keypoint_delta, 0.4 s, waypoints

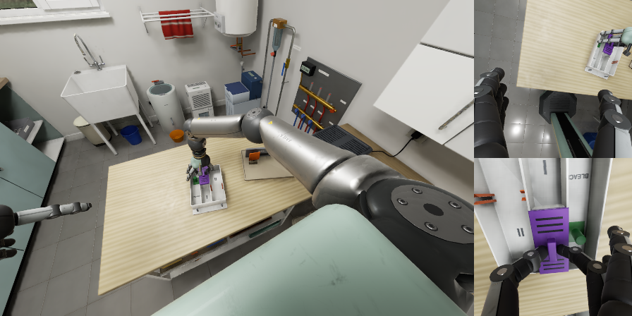R -179 712 489, -5 100 0, -97 -5 -22, 10, tips 0 -15 143, 23 81 144, 0 12 146, -23 81 144. L -412 358 111, -7 92 38, 88 -12 47, 126, tips 0 76 145, 23 -74 147, 0 -74 147, -23 -74 147. Base. Head -28 50. Camera 782, 0 77 64, 100 0 0

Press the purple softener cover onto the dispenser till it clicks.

R500500499524501506476498495t500488501i500514491m500512500r500514491 L501500499499500500499499500 B500500500
